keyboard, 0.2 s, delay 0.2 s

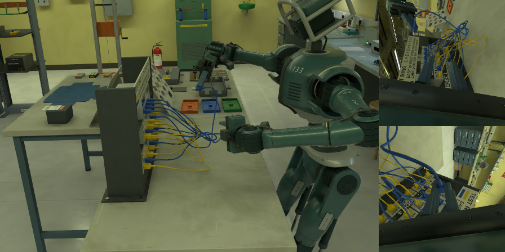R 25 412 1467, -36 52 -77, 15 -78 -60, 13. L 97 489 1203, -32 20 93, 3 98 -20, 30. Base. Camera 1615, -1 37 93, 100 3 0

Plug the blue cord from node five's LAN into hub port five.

R> a24 f12 w24 i11 e3 j2 x13 L> d3 f4 s7 k1
